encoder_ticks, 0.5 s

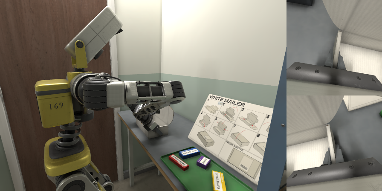R joints 87 13 -123 107 -142 79 -54, 454 -61 25, 64 -15 -76, -23 -97 0, 9. L joints 87 42 -123 109 25 -47 91, 507 158 27, 64 -14 -75, -22 -98 0, 9. Torso joints 405. Base. Camera -82 -677 455, 54 81 -23, 83 -56 -1
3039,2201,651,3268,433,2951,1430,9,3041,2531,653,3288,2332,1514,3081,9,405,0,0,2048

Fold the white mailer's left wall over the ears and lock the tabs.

3028,2196,643,3252,421,2944,1435,7,3006,2516,655,3252,2306,1531,3099,1,402,0,0,2048
